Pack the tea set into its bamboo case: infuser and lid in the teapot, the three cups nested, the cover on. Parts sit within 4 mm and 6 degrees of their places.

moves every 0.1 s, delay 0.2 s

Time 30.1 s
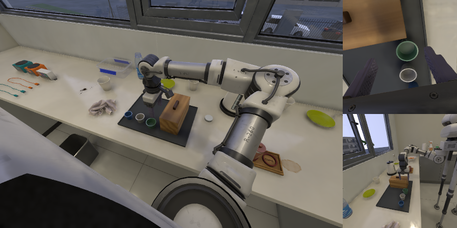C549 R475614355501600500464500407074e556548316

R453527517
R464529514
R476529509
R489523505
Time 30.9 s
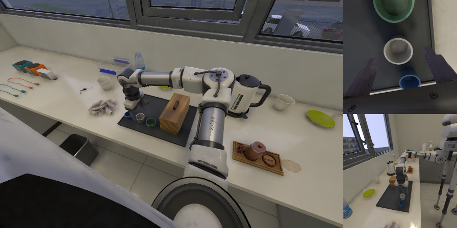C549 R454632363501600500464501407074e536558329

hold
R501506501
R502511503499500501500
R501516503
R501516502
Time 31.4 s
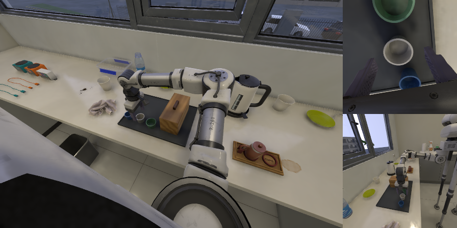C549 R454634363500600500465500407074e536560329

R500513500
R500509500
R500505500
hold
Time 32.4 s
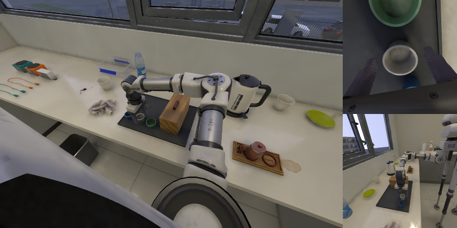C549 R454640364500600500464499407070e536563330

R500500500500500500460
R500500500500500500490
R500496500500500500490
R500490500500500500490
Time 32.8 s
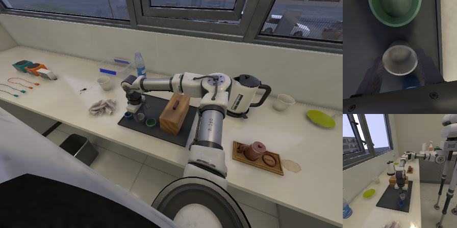C549 R454640364500600500464499407050e536563330

R501480499
R503471498
R508466495
R516468490
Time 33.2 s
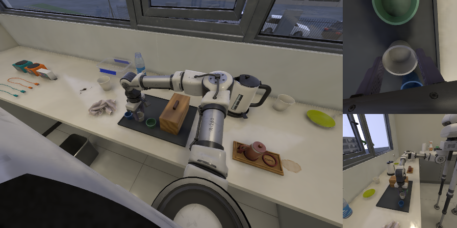C549 R454633363499600500464500407050e537559329

R525475485
R532484481500500499500
R532495481
R526505484
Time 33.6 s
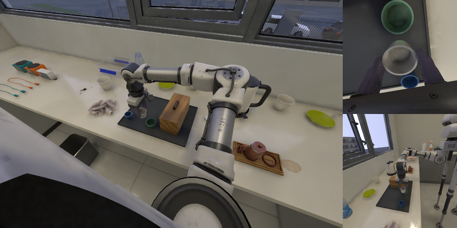C549 R463622358500600500465500407050e546553323

R517511489
R508512495
R502509499
hold
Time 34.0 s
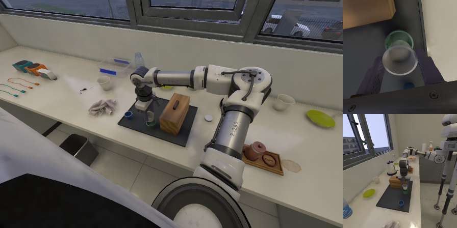C549 R471625353500600500464500407050e553553319

R500501500
hold
hold
R500507501
R500514502
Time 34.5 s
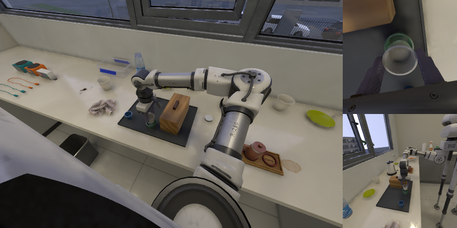C549 R471627353500600500465500407050e553554319

R501519501
R501518501
R500516500501500501500
R500513500
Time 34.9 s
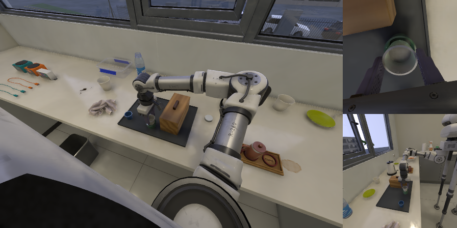C549 R471633354500600500465500407050e553557320

R500509499
R500507500
hold
hold
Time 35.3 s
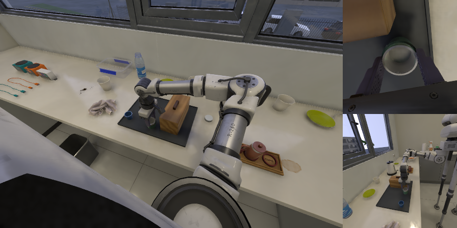C549 R471637354500600501465501406050e553559321

R500500500
hold
hold
hold
R500500500500500500518
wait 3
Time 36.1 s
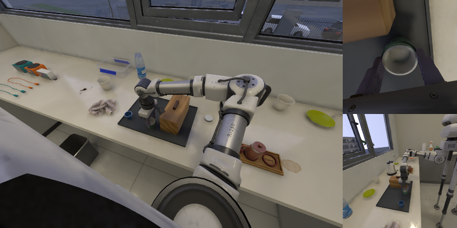C549 R471637354500600501465501407051e553559321

hold
R500496500
R499489501
R494482503
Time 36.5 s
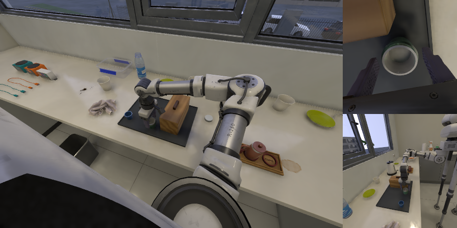C549 R471637354500600501465501407068e553558321

R486477506
R473478510
R462483515
R454489518
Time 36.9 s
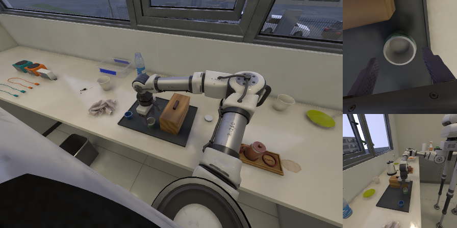C549 R468630355500600501464501407068e549555322

R451494519500500499500
R452500518
R456505517
R464509515
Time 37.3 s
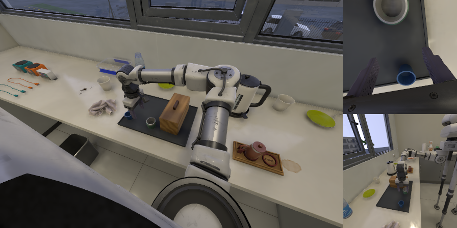C549 R450625362501600500465500406068e530556330

R473512511
R484513507
R493512503
R499508501
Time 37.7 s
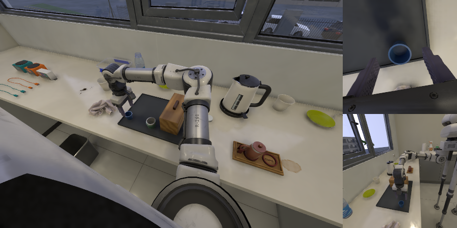C549 R436629368501600500465500407068e518560333

hold
hold
hold
R500505502
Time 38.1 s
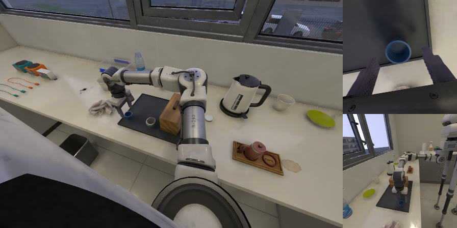C549 R435632368501600501465501407068e517561333

R500511503499500501500
R500516503
R500516502
R500512501
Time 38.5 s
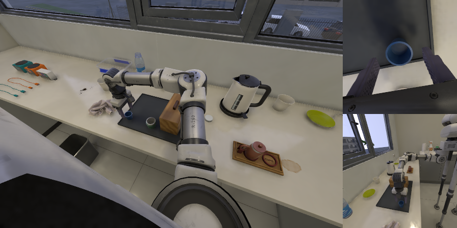C549 R435636369500600500465499406068e517563334

R500509500
hold
R500502500
hold
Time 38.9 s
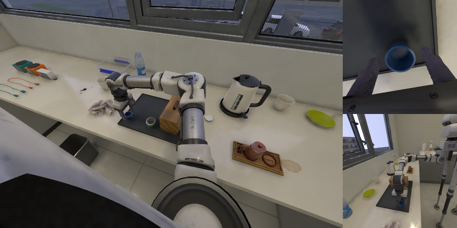C549 R435640369500600500465499406068e517565334

hold
R500500500500500500460
R500500500500500500460
R500500500500500500460
R500500500500500500460
R500500500500500500460
R500500500500500500490
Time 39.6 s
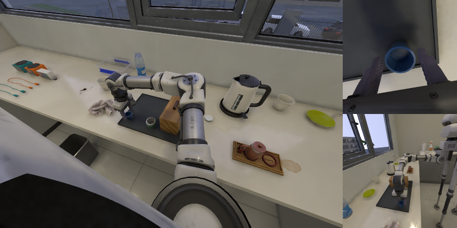C549 R435640369500600500465500406044e517565334

R500496500500500500490
R500489500500500500490
R504479498
R510470496
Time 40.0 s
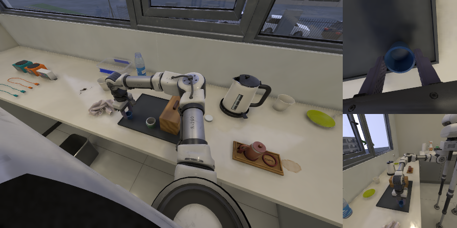C549 R435638369500600500465500406044e517565334

R521466491
R532468486
R542474482
R547481480
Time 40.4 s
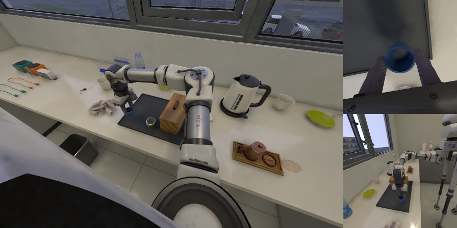C549 R443626366500600500465500406044e526557331

R548488480500500499500
R547495480
R540501482
R532507486
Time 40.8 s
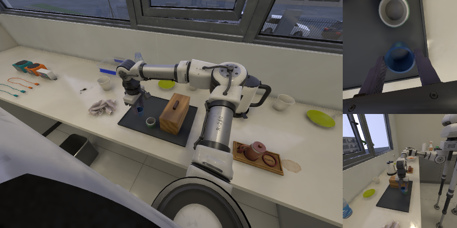C549 R461620358500600501464501407044e544551323

R521510491
R511512496
R503509499
R500505500
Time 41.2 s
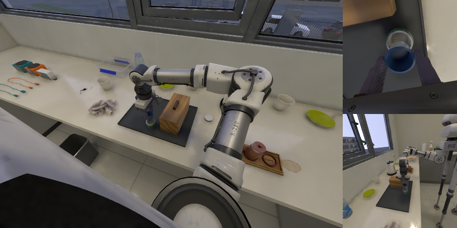C549 R471623354500600500464500407044e553552319

hold
hold
R500506500
R500513500
R500517499
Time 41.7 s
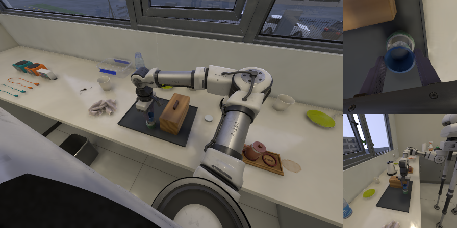C549 R471625354500600500465500407044e553553319

R500516500
R500514500
R500512500500500501500
R500510500
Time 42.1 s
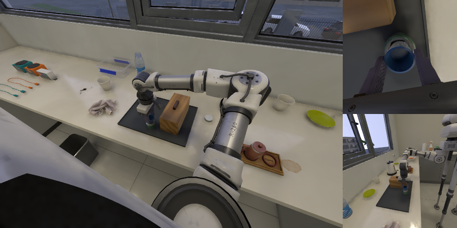C549 R471631354500600500465500406044e553556320

R500507500
hold
hold
R500500500
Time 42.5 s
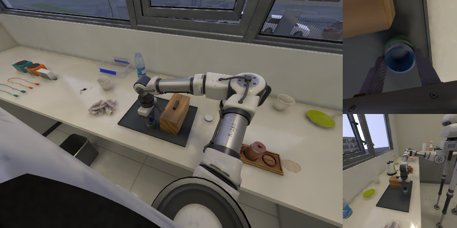C549 R471634354500600500465500406044e553557321

hold
hold
hold
R500500500500500500536
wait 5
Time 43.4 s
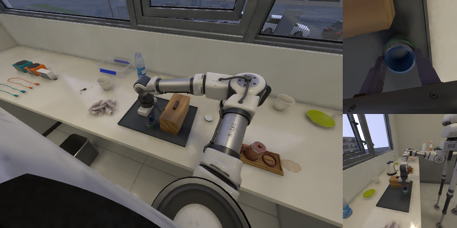C549 R471634354500600500465500406055e553557320

hold
hold
R500503500
R500508501
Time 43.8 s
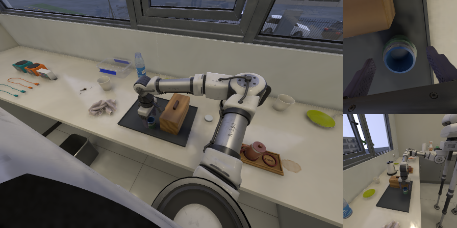C549 R471634354500600500465500406080e553557320

R500514501499499499500
R500516501
R500515500
R500510500
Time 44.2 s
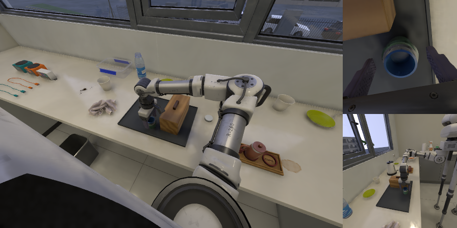C549 R471639354501600499465499406080e552560321

R500507500
hold
hold
hold
